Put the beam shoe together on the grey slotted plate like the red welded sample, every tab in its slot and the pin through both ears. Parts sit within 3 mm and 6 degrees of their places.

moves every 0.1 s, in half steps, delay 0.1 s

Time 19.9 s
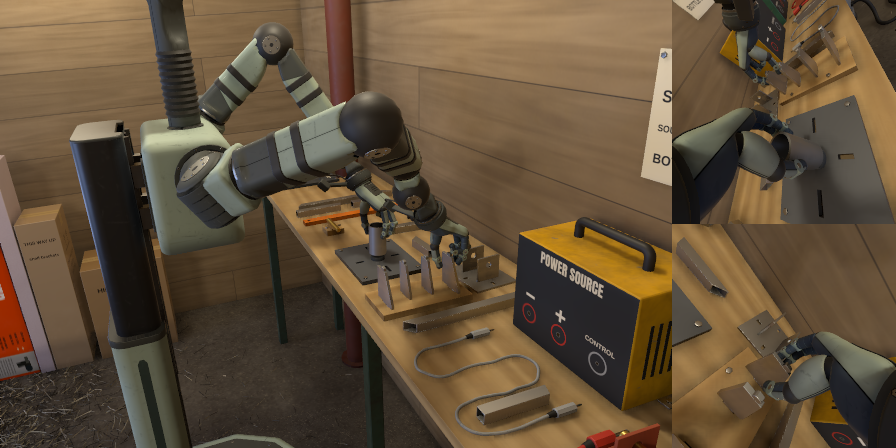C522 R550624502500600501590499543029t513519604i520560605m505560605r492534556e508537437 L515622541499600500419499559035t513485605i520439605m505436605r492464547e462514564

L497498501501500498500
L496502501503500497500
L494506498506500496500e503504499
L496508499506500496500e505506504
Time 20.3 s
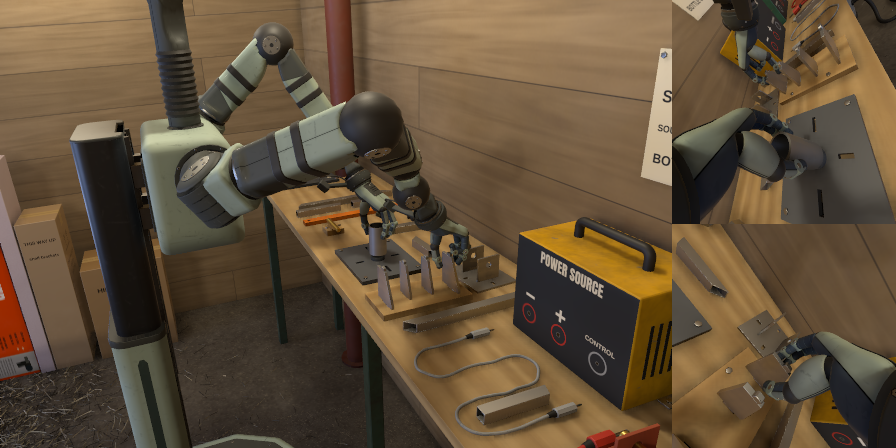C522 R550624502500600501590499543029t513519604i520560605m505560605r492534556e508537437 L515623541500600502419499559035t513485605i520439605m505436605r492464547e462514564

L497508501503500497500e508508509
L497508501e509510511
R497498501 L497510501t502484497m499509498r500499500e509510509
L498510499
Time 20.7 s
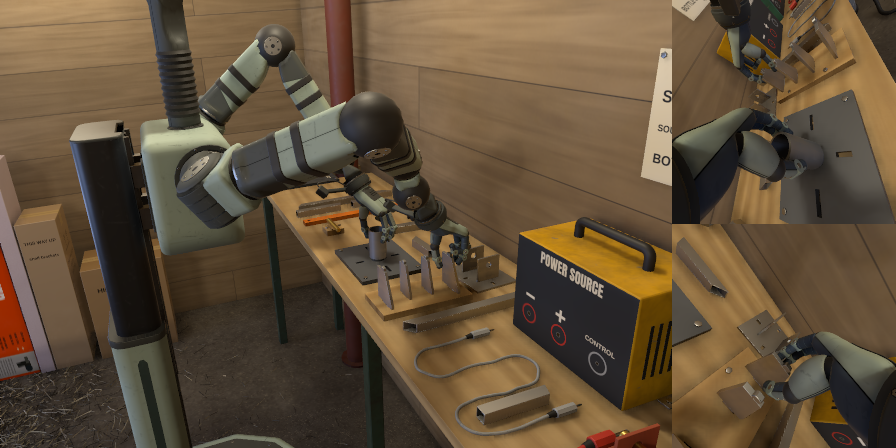C522 R550624502500600501590499543029t513519604i520560605m505560605r492534556e508537437 L515625541502600504419499559035t513485605i520440605m505436605r492464547e463516566

L498508499
L497508501
L497498501
L497496501
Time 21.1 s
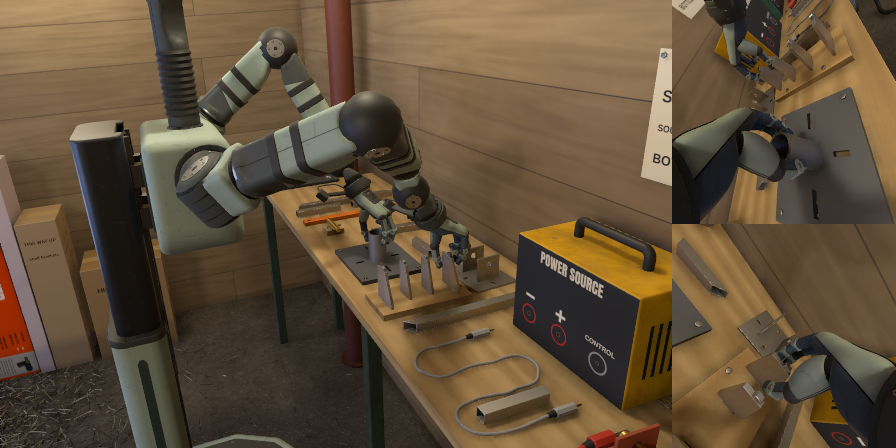C522 R550624502500600501590499543029t513519604i520560605m505560605r492534556e508537437 L515627541503600504419500559034t514486605i520440605m504437605r492463547e464516566

hold
hold
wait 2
Rt501509500i498497500m498496501
Rt500509500i499496500m498494499
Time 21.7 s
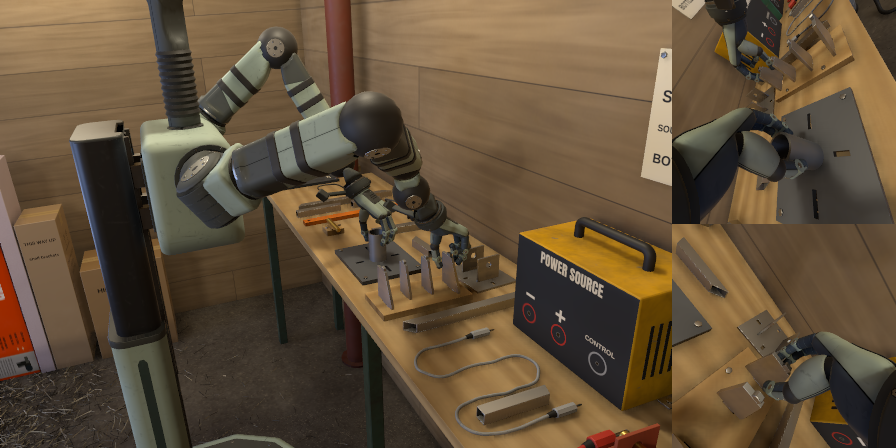C522 R550624502500600501590499543029t513519604i520560605m505560605r492534556e508537437 L515627541502600504419500559034t514486605i520440605m504437605r492463547e464516566

Rt500509500i499495500m499493498
Rt501510499i500495500m500493498 Lt500483497i499506499m501507498
Rt501511498i500495499m500494498
Rt502510498i500494499m500494498
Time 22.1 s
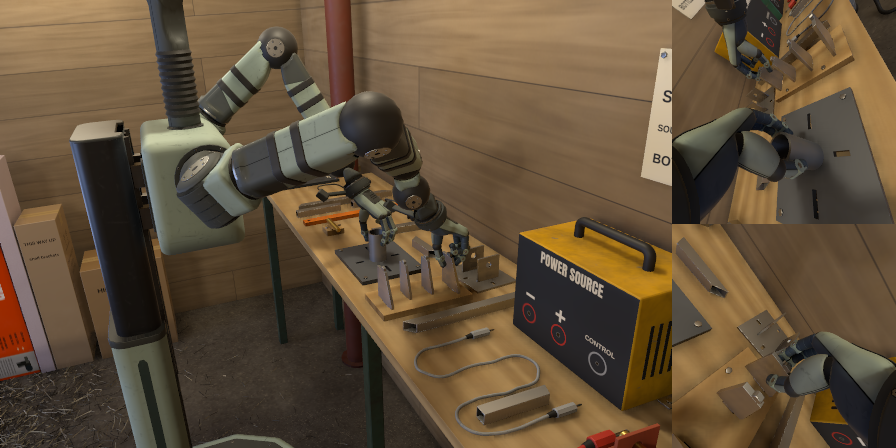C522 R550624502500600501590499543009t514531604i518554605m503552604r492534556e508537437 L515627541502600504419500559035t514486605i520440605m505437605r492463547e464516566

Ri500494499m500494498
Rt501508498i499495499m500494498
Rt501512495i499494498m500494497
Rt500515494m501494497
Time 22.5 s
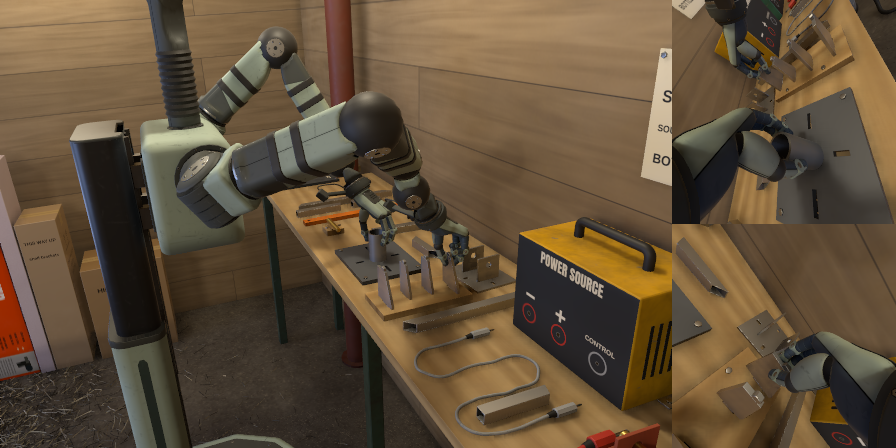C522 R550624502500600501590499543002t515535604i518551605m503548603r492534556e508537437 L515627541502600504419500559035t514485605i520440605m505437605r492463547e464516566

Rt500515494
Rt500516493
Rt499516492 Lt499487498i499505499m500506498
Lt500496500i500502500m500502500
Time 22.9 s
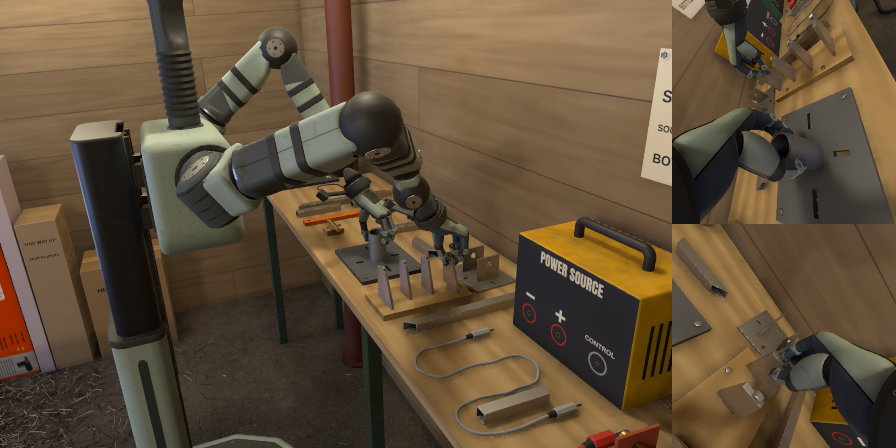C522 R550624502500600501590499543001t515536604i518551605m504548603r492534556e508537437 L515627541502600504419500559035t514486605i520440605m505437605r492463547e464516566

Lt500501500i500499500m500499500
L497496501
R497496501 L497494501i500499500m500499500
R497482501 L497484501t501500500i500499500m500499500
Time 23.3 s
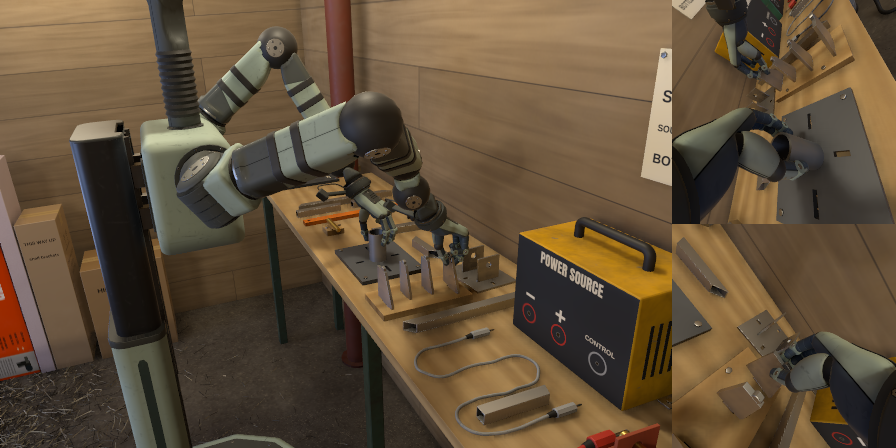C522 R550624502500600501590499543001t514537603i518552605m504549603r492534556e508537437 L515626541502600504419500559038t514488605i520438605m505435605r492463547e464516566

R497464503 L496470501t500502500i500497500m500497500
R494440506 L494450504500502500500t500506500i500492500m500494500r500501502
R485428512498500499500 L493440515500506500500t499509500i500489500m500491500r500502505
R461442535499498497500 L485454544498516499500t499510500i500488500m500490500r500502506
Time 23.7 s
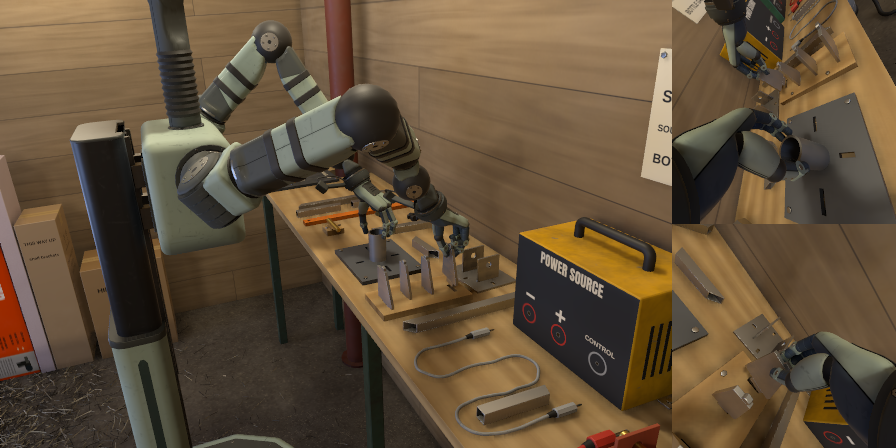C522 R550615503500600501590499543001t514537603i518552605m504549603r492534556e504530437 L515618542502600504420499560047t514491605i520433605m505431606r492464548e457510567

R436468559501496496500 L480476571497526501500t499508500i500490500m500491500r500501505
R425486572501494496500 L480488586497532501500m500495500r500501503
R423496571501494496500e504478569 L479494588499532502500r500501502
R420500568501494496500e503480579 L478494585499534502500
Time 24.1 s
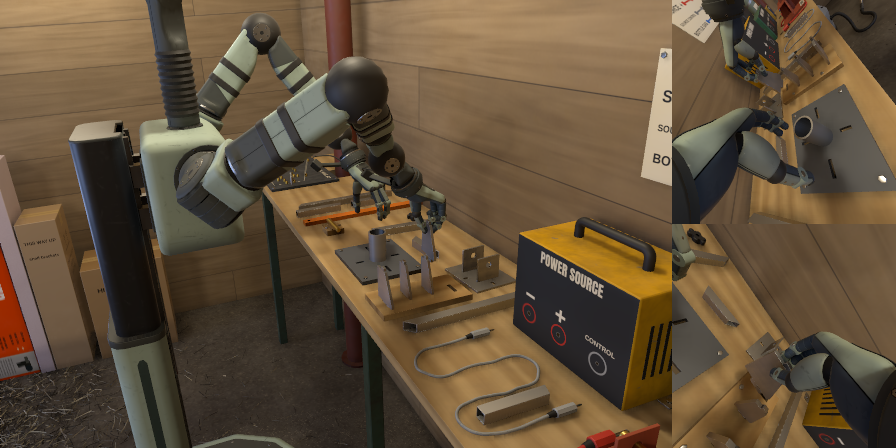C522 R536609515503600501589497546001t514537603i518552605m504549603r492534556e504523449 L511613557502600502434500575067t513501605i520421605m505421606r492466554e453510582

R424504563501494496500e501484587 L477494581499534502500t500499500r500500501
R435524554 L476494583499532502500
R453544541501496498500 L477494581499532502500
R473548523 L480496578499532502500
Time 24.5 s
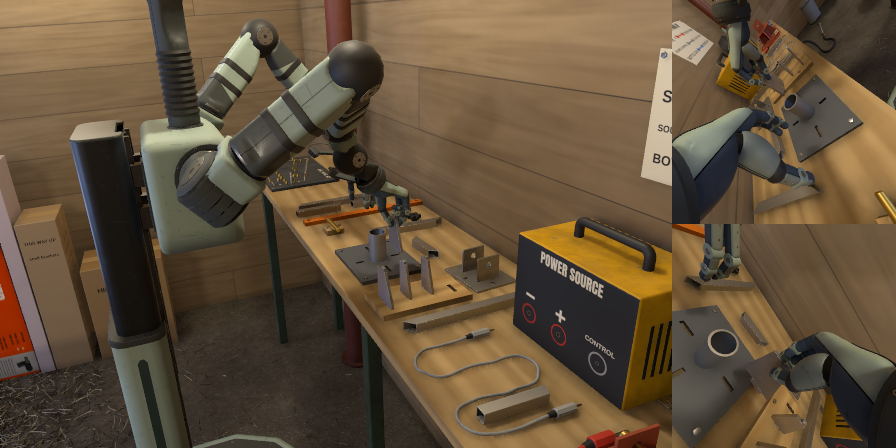C522 R521613529506600502587494550001t514537603i518552605m504549603r492534556e504522468 L506612576502600501455500589066t513500605i520421605m505421606r492466555e451513594

R490540505502500501500 L483496570499528502500
R499522497 L485496552501522503500
L489494534501514503500
R497498495 L493496515499508502500
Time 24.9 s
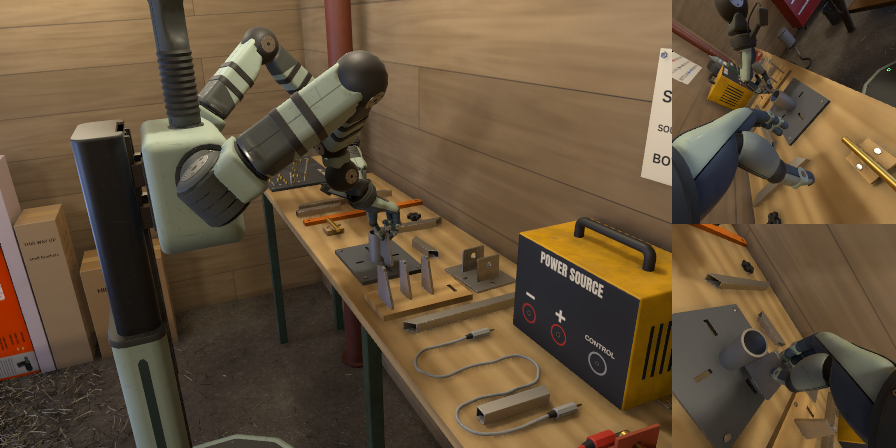C522 R520620531505600502586494550001t514537603i518552605m504549603r492534556e506526472 L503611590500600500473500596066t513500605i520421605m505421606r492466555e450517601

L497498503500502500500
hold
hold
hold
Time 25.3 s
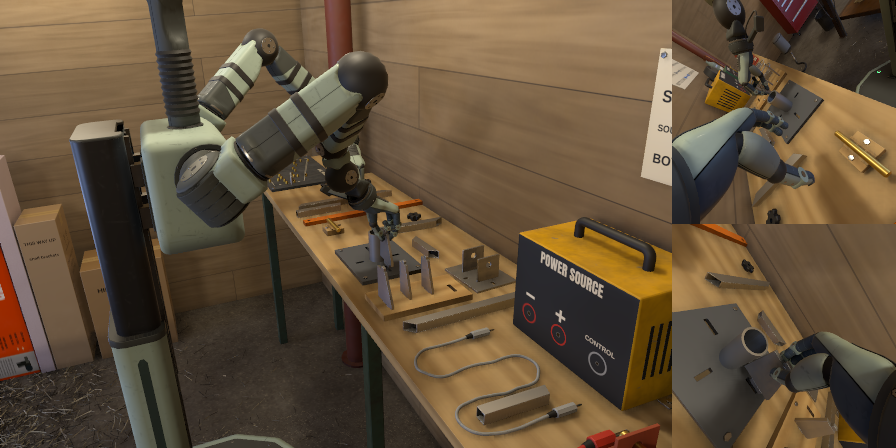C522 R519620530505600503586494550001t514537603i518552605m504549603r492534556e506526472 L503611592500600500475500597066t513500605i520421605m505421606r492466555e450517601

hold
hold
L497498495
R499498496 L498498493
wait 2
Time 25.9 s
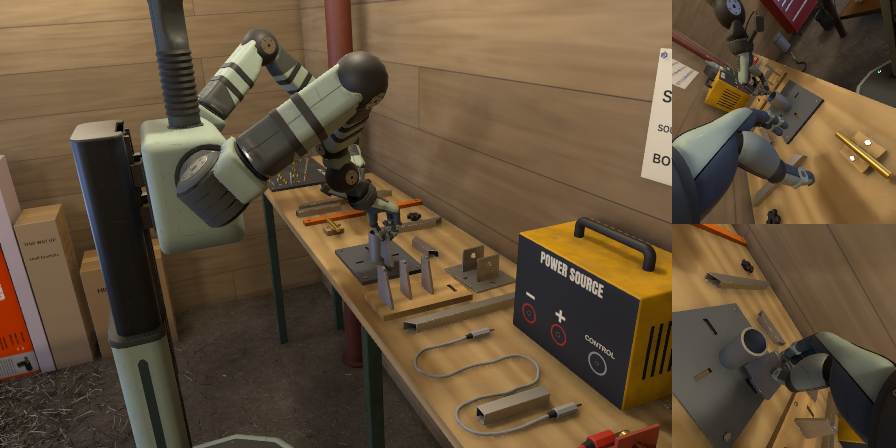C522 R520620530505600503586494550001t514537603i518552605m504549603r492534556e506526471 L503611591500600500475500597066t513500605i520421605m505421606r492466555e450517601

hold
hold
R498500499498498499500
R497504501498496499500
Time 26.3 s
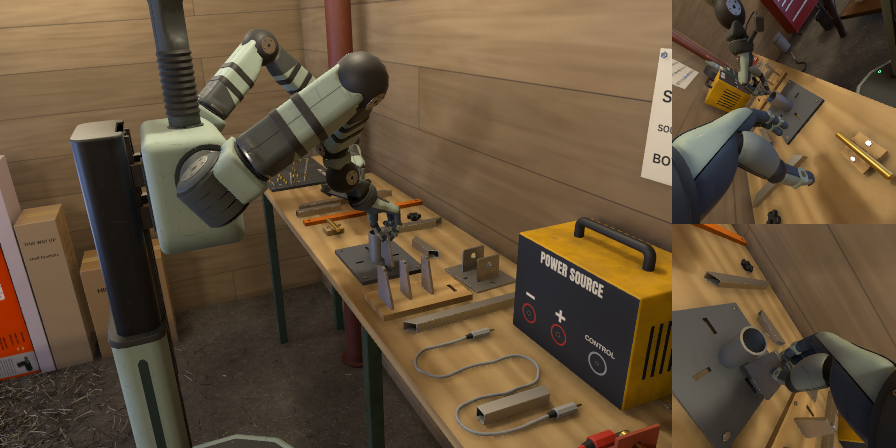C522 R520621530506600502586494551001t514537603i518552605m504549603r492534556e506526471 L503611591500600500475500597066t513500605i520421605m505421606r492466555e450517601

R497508501498496499500
R497508501498496499500
R496508501
R496508499501498498500
